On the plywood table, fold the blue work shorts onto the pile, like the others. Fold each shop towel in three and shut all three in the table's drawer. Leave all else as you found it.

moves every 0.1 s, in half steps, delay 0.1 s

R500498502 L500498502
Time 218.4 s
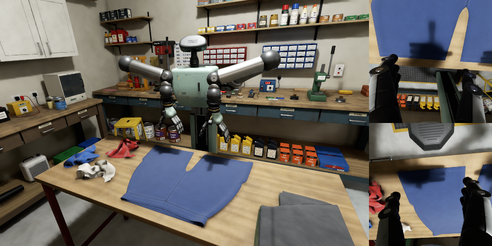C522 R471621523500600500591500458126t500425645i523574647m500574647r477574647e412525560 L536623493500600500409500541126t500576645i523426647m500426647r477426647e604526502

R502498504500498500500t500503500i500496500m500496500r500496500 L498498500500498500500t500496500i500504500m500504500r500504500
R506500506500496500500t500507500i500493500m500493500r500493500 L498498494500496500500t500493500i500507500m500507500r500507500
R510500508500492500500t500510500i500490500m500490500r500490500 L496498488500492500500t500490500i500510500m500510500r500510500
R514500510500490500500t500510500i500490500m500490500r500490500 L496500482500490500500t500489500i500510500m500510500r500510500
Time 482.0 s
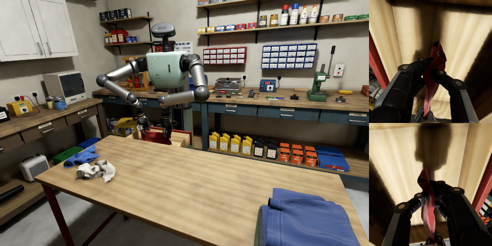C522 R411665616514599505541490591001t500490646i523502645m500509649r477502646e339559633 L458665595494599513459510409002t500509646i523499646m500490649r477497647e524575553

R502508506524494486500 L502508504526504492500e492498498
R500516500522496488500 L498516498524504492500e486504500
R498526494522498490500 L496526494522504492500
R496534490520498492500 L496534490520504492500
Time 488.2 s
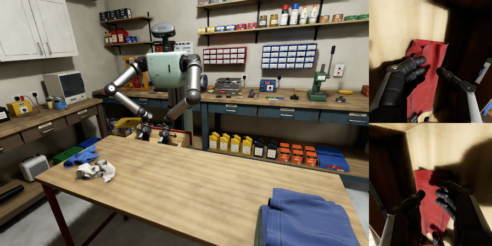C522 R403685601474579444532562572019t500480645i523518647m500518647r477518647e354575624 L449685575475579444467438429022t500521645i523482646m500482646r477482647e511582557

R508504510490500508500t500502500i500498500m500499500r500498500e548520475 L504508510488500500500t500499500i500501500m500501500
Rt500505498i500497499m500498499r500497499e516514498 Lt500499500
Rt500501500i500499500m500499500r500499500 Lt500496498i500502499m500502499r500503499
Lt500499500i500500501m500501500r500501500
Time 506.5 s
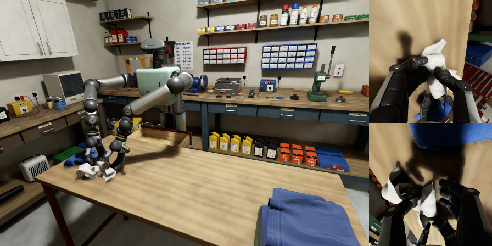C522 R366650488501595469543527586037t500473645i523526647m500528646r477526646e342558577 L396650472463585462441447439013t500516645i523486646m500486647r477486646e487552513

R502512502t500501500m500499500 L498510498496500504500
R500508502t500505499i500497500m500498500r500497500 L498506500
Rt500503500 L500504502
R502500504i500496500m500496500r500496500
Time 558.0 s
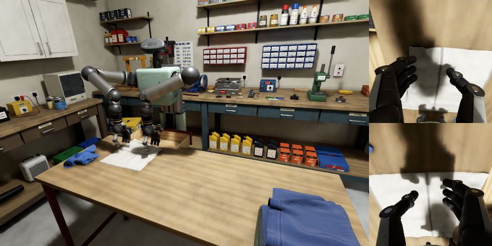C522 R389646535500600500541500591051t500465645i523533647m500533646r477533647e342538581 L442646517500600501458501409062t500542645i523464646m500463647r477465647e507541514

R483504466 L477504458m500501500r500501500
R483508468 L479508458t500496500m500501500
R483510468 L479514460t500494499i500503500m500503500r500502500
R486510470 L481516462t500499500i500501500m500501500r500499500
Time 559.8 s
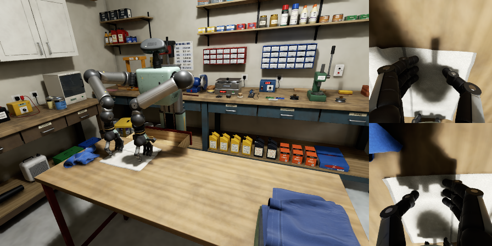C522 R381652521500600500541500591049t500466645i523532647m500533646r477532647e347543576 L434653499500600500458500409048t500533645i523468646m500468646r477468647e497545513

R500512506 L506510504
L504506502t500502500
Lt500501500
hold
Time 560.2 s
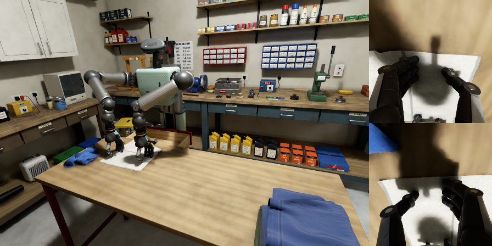C522 R381655521499600500542500591048t500466645i523532647m500532646r477532647e347544575 L435656499501600500458500409047t500533645i523468646m500468647r477468647e497547513

hold
hold
hold
L498498504
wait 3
R500500502
R500502502500500498500 L500502502
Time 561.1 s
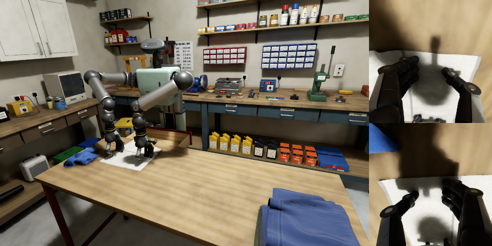C522 R381655521499600500542500591048t500466645i523532647m500532646r477532647e347544576 L435656499501600500458500409048t500533645i523468646m500468647r477468647e497547513

R500504502502500498500 L500504502502498500500
L500504502
R500506502502500500500 L500506502502500500500
hold
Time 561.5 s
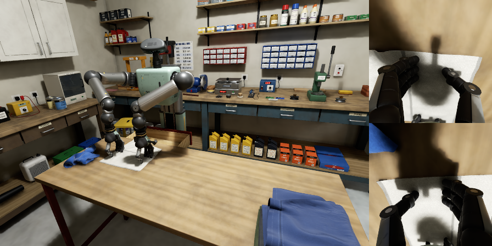C522 R381655521500600501542499591048t500466645i523532647m500532646r477532647e347545575 L435656499500600501459501409048t500533645i523468646m500468647r477468647e497547513

R500504502t500501500 Lt500499500r500501500
Rt500506499i500497500m500497500r500497500 Lt500493499i500503500m500503500r500504500
Rt500512498i500494499m500494499r500493499 Lt500488498i500506499m500506499r500507499
Rt500516496i500492498m500492498r500491498 Lt500484496i500509498m500508498r500508498
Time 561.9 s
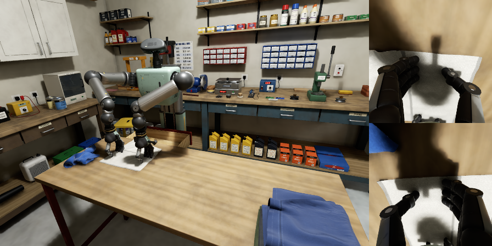C522 R381655521500600501542499591045t500468644i523531646m500531646r477531647e347545575 L435656499500600501459501409044t500531644i523469646m500469647r477470647e497547513

R500504504t500514497i500491499m500492499r500492499 Lt500486497i500509499m500508499r500508499
Ri500493499m500494499r500493499 Lt500492498m500506499r500506499
Rt500503500i500496500m500496500r500496500 Lt500498500m500504500
R500504502t500489504i500506502m500505502r500506502 Lt500501502i500502501m500502501r500502501
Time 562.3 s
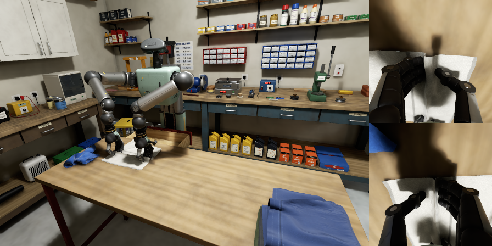C522 R381655521500600502542498591022t500482641i523522645m500523645r477522645e347545575 L435656499501600502459502409022t500517641i523477645m500478645r477478645e497547512

R500498502t500488503i500508502r500508502 L500498502t500503502r500500501
Rt500489502i500509502r500509502 Lr500500501
R500502502t500491501m500504500r500507501 Lt500500501i500502501m500501500r500501500
Rt500493501i500504501m500502500 Lm500502500
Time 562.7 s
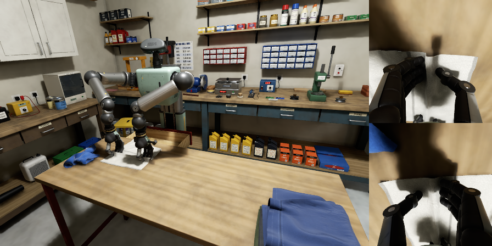C522 R381655521500600502542498591036t500473644i523528647m500527647r477528647e347545575 L435656499501600502459502409023t500519643i523478646m500479646r477479646e497547513

Rm500502500 Li500502500r500502500
Rt500496501m500500501 Li500502500
Rm500499500r500501500
Rm500499500
Rt500498501i500501500 Lt500501500
Rt500496501i500503501m500502500r500501500 Lt500502501i500500501
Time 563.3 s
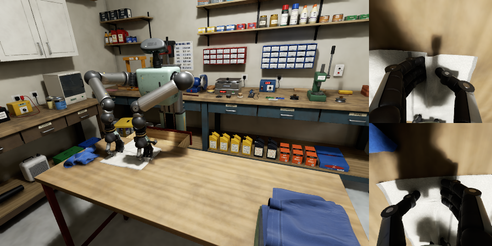C522 R381655521500600501542499591041t500469645i523530647m500528647r477531647e347545575 L435656499501600502459502409021t500519644i523481646m500481646r477481646e497547513

Rt500494501i500505500m500504500r500504500 L500502502
Rt500493501r500502500 L500504502r500499501
Ri500505500r500501500
Rt500494501r500499500
hold
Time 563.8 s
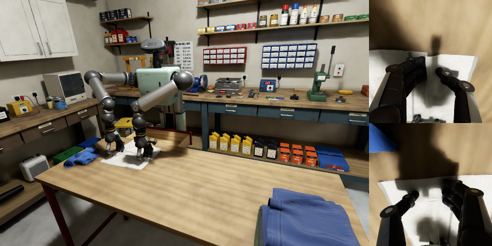C522 R381655521500600501542499591048t500466645i523534647m500532647r477533647e347545575 L435656499501600502459502409022t500520644i523481646m500481646r477480647e497547513

Ri500501500 L500506500
Rt500496500
Rt500498500m500499500r500499500
Rt500502500i500496500m500498500r500498500 L500504502
Rt500505499i500498499m500497499r500497499
R498506502t500511498i500494499m500494499r500494499
R500504502t500516496i500492499m500491498r500491498
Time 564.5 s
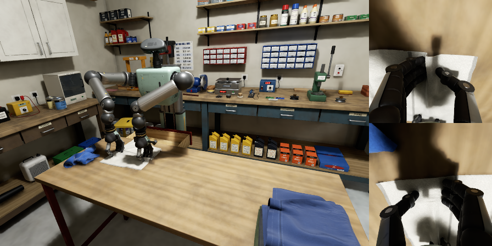C522 R381655521500600501542499591045t500467645i523532646m500530646r477530646e347545575 L435656499501600502459502409021t500519644i523481646m500481646r477480647e497547513

Rt500515496i500492499
Rt500512497i500492499m500492499r500492499
Rt500494502i500499501m500503501r500502501
R498504502t500493504i500502502m500503502r500503502
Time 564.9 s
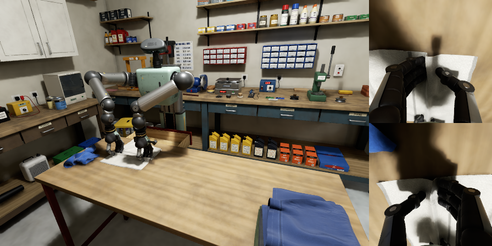C522 R381655521500600502542498591021t500482641i523524645m500521645r477522645e348545575 L435656499501600502459502409021t500519644i523481646m500481646r477480647e497547513

Ri500500501m500503501r500502501
Ri500501501r500501501
R500506502t500499502i500498501m500498501r500498501
Rt500501500i500499500m500499500r500499500 L500506500
R500504502t500508498i500496499m500495499r500495499
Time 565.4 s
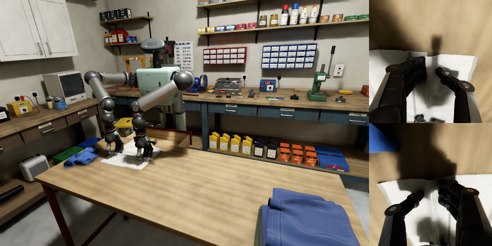C522 R381655521500600501542499591028t500478644i523524646m500523647r477523647e347545575 L435656499501600502459502409022t500520644i523481646m500481646r477480647e497547513

Rt500513496i500493498m500492498r500492498 Lm500500501
Rt500513496i500493498
Ri500494499m500494499r500494499 L500504502
R500504502t500491503i500502502m500503502r500503502 Lt500502501
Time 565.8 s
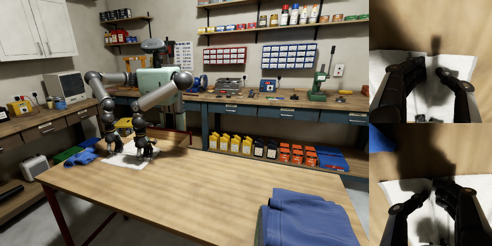C522 R381655521500600502542498591010t500489641i523518644m500517645r477517645e347545575 L435656499501600502459502409022t500519644i523480646m500480647r477480647e497547513

Rt500490504i500505502 Lm500501500r500501500
Ri500502502m500503502r500503502 Lt500500501
Ri500501502 Lt500494499i500504499m500504499r500505499
Rt500496502m500502501r500502501 Lt500489496i500507498m500507498r500507498
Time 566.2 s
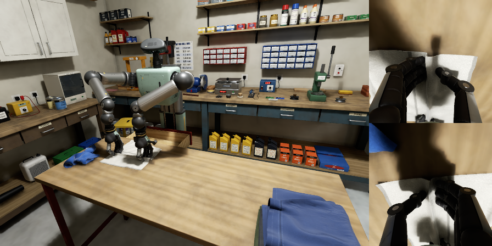C522 R381655521500600501542499591016t500483643i523518646m500517646r477517646e347545575 L435656499501600502459502409021t500519644i523481646m500481647r477481647e497547513

Ri500501501 Lt500487495i500508498m500508498r500508498
R498504502t500498501m500501500r500501500 Li500506499m500507498r500506498
Rt500504499i500498499m500497499r500497499 L500504502t500494498r500504499
Rt500510497i500495499m500494499r500494499 Lt500500501m500501500r500502500
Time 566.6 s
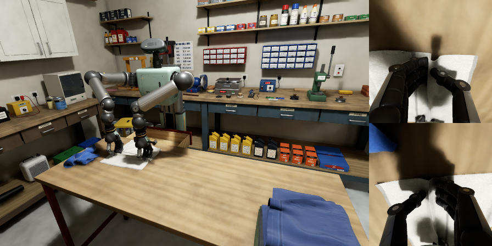C522 R381655521500600502542498591018t500482644i523518646m500518646r477518646e347545575 L435656499501600502459502409001t500508640i523488644m500489645r477489645e497548512

Rt500513495i500493498m500493498r500493498 Lt500503502i500499501r500500501
Rt500510496m500494498r500494498 L500504500t500505503i500498502m500499501r500498501
Rt500505498m500496499r500496499 Lt500505503
R500502502t500499502i500499501m500499501r500499501 Lt500504502m500498501r500498501
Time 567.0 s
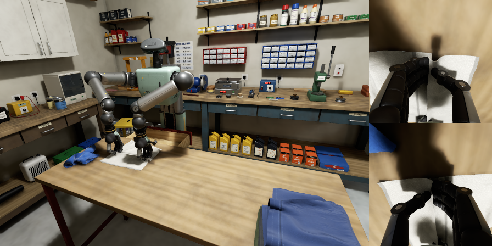C522 R381655521500600502542498591000t500493640i523512644m500511644r477511644e347545575 L435656499501600502459502409004t500510642i523489645m500489645r477489645e497548512

Rt500496502i500501501m500501501r500501501 Li500498501
R500504500t500495503i500502502r500502502 Lt500504501
Rm500501501r500502501 Li500498501m500499501
Rm500501501 Lt500504502m500498501r500498501
Rt500496502i500503501m500503501r500503501 Lt500504502i500497502
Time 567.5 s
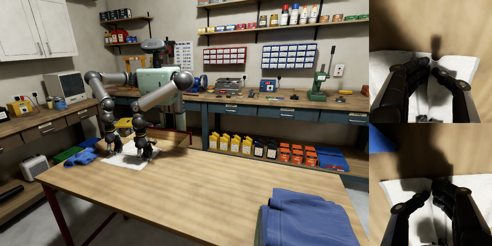C522 R381655521500600502542498591004t500489643i523512645m500511645r477511645e347545575 L435656499501600501459502409006t500512643i523488645m500488645r477488645e497548512

R500504502t500500502i500499501m500499501r500499501 Lt500500502i500500502m500501501r500502501
Rt500501502m500498501 Lt500499502i500502502m500502501r500503501
Ri500498501r500498501 L502506502m500503501
Rt500503501i500497501m500497501r500497501 L502506502t500497501i500504500m500504500r500504500
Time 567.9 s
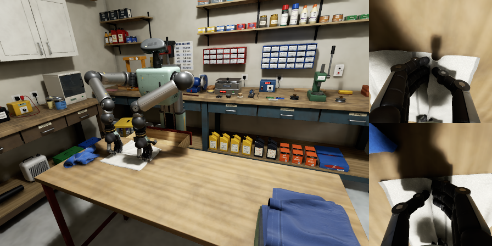C522 R381655521500600501542499591003t500490644i523511646m500510646r477510646e347545575 L435656499501600501459502409005t500512644i523489646m500489646r477490646e497547512

Rt500503501i500497501m500496501r500496501 L502506502t500496500i500504500m500505500r500505500
R500504502t500504500i500496500m500496500r500496500 Lt500496500i500504500m500505500r500505500
Rt500505500i500495500m500494500r500495500 L502504504t500501500i500504500m500505500r500505500
Rt500501500i500495500m500499499r500494500 Li500504500m500501499r500505500
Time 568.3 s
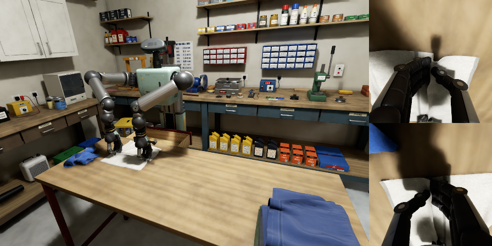C522 R381655521500600501542499591000t500491645i523508646m500509647r477507647e347545575 L435656499500600501459501409000t500510645i523493646m500492647r477494647e497547513

R500504504i500495500r500495500 Li500504500r500505500
Ri500495500r500495500 Li500504500
Rt500506498i500499499m500495499r500498499 Lt500499500i500499500m500502500r500501500
Rt500511495i500497498m500492497r500496497 Lt500493498i500502499m500505499r500503498
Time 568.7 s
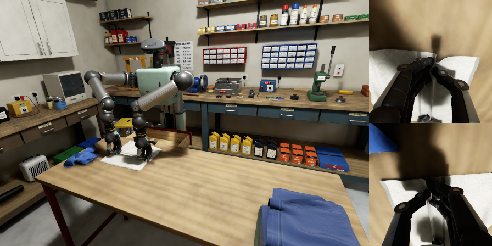C522 R381655521500600501542499591001t500491645i523502647m500510647r477502647e347545575 L435656499500600501459502409001t500511645i523497646m500492646r477499647e497547513

Rt500516492i500495497m500489496r500494496 Lt500488495i500504498m500508498r500505497
Rt500516492i500495497r500494497 Lt500486493i500506497m500509496r500506496
Lt500486493r500506497
hold
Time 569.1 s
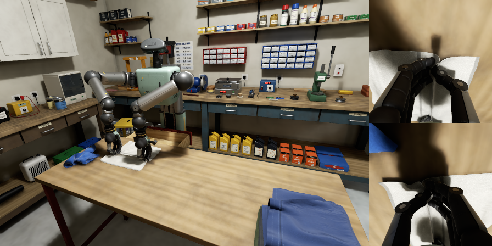C522 R381655521500600501542499591000t500493645i523499644m500510647r477499645e347545575 L435656499500600502459502409000t500509644i523501644m500492647r477501645e497547513

L502506502t500487494
Lr500504498
hold
R500504502
L502504504
hold
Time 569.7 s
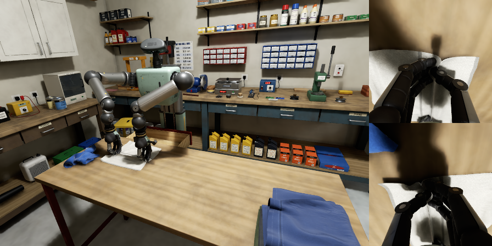C522 R381655521500600501542499591000t500493645i523498644m500510647r477499645e347545575 L435656499500600502459502409000t500509644i523502643m500491647r477502645e497547512

hold
R500498504 L502496502
R502488504 L502488502
R502474502498500500500 L500472502498500500500
R502462504 L500460504
R502454508498500502500i500499500 L500450506498500500500
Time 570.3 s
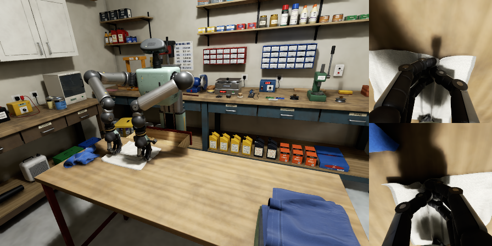C522 R382652521500600501542499591000t500494645i523498643m500510647r477499645e347543576 L435654499501600501459502409000t500508644i523503643m500491647r477502645e498546513

R502450512 L502448510498500500500
R504450516 L504446512
R506450520 L506448516
R508450524 L508448520
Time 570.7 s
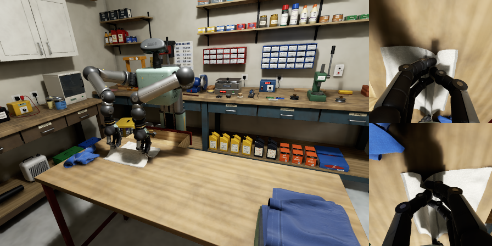C522 R382642523500600500541500591000t500494645i523498644m500510647r477498645e346537579 L435643500500600500459500409000t500508644i523503643m500491647r477503644e500540514

R508450528 L508448522
R508450528 L508450524e510470510
R508450528 L508450524e508466512
R506450526 L506448522e504460516
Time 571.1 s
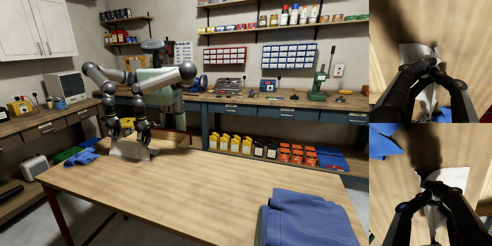C522 R384632528500600500542500591000t500494645i523498644m500510647r477498645e343531583 L436632505500600500459500409000t500508644i523503643m500491647r477503644e504534516

R504450524e496468520 L506448522e502456518
R502452524e496468520 L504450524e502460518
R502450524 L504452524e502468516
R502452524 L502452524e500466518
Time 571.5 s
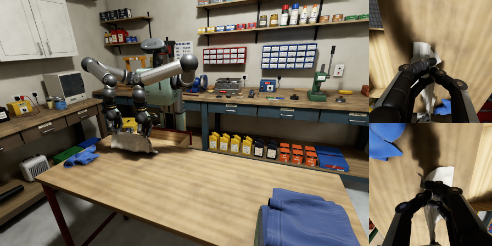C522 R385621533500600500542500591000t500494645i523498644m500510647r477498645e342523588 L437621509500600500459500409000t500508644i523503643m500491647r477503644e506524520

R500450526 L502450524e498458524
R498452528 L500450526500500498500e498462522
R498450528e500464530 L500450528e500472518
R496450526500500500500e507456534 L500452528e502474516
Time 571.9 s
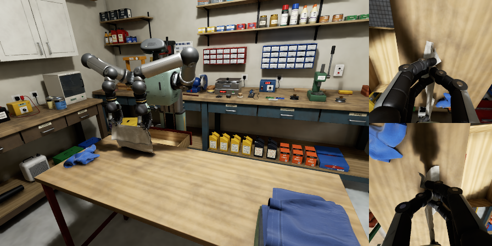C522 R386611538500600500541500591000t500494645i523498644m500510647r477498645e340518594 L437610514500600500459500409000t500508644i523503643m500491647r477503644e507516525

R498452524e505462532 L502452524e502466522
R500456522 L500456522e500462528
R498462522 L500462520e500468524
R498470516 L500472516
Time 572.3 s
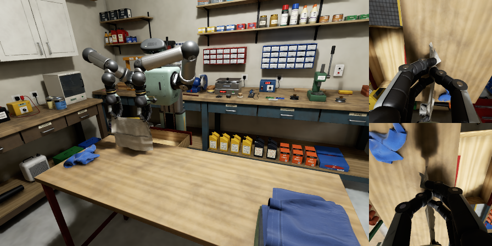C522 R385600543500600500541500591000t500494645i523498644m500510647r477498645e341510601 L437600519500600500459500409000t500508644i523503643m500491647r477503644e508509530

R498480510 L500480510
R500490506 L502490506
hold
hold
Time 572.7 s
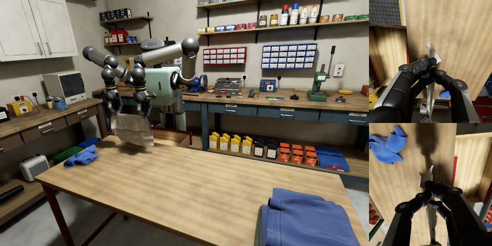C522 R385596545500600500541500591000t500494645i523498644m500510647r477498645e341507603 L437596522500600500459500409000t500508644i523503643m500491647r477503644e509506532

hold
hold
hold
B498500500
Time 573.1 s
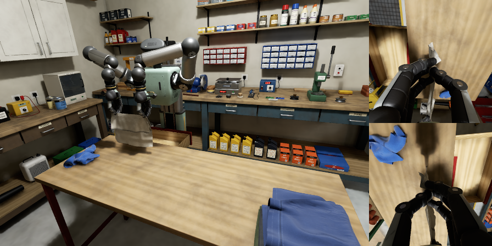C522 R385596545500600500541500591000t500494645i523498644m500510647r477498645e341507603 L437596522500600500459500409000t500508644i523503643m500491647r477503644e509506532

B490498500
R500500504 B476495500
B461493501
B449491501
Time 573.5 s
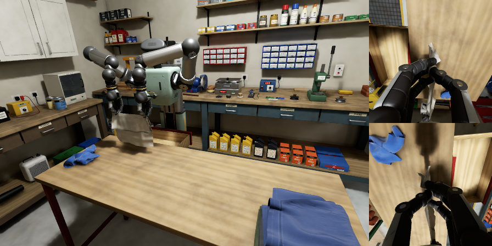C522 R386596548500600501541499591000t500494645i523498644m500510647r477498645e342507608 L438597525500600501459501409000t500508644i523503643m500491647r477503644e510506537

B443489501
B443489501
B448490501
B456492501
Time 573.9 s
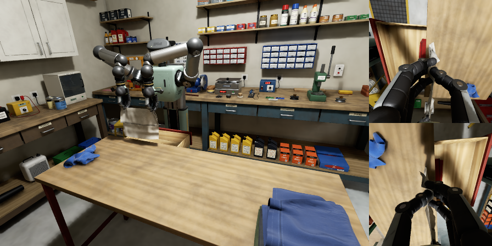C522 R393595574500600500541501591000t500494645i523498644m500510647r477498645e348507631 L445595550500600500459500409000t500508644i523503643m500491647r477503644e516506560

B468494501
L500504492 B483497500
hold
hold
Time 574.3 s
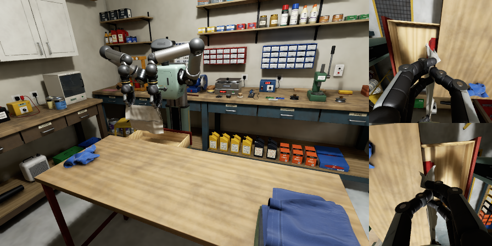C522 R396595588500600500541500591000t500494645i523498644m500510647r477498645e351508645 L448595564500600500459500409000t500508644i523503643m500491647r477503644e519506574

hold
hold
hold
hold
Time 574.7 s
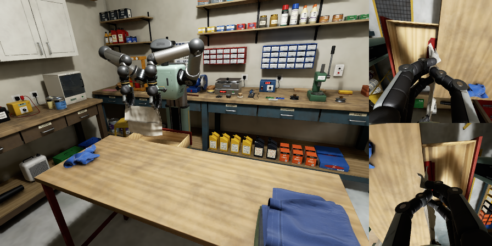C522 R396596585500600500541500591000t500494645i523498644m500510647r477498645e351508644 L448596562500600501459501409000t500508644i523503643m500491647r477503644e520506574

hold
hold
hold
hold
